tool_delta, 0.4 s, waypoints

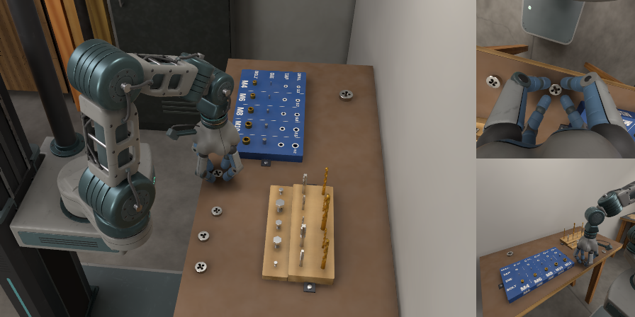R -67 960 911, 0 100 0, 59 0 81, 33, tips 0 -26 157, 26 0 157, 0 26 157, -26 0 157. Base. Camera 980, -1 71 70, 100 2 0

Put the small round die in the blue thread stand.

R500501435500500459501t500499501i501500501m500500500r500500500 B500500500
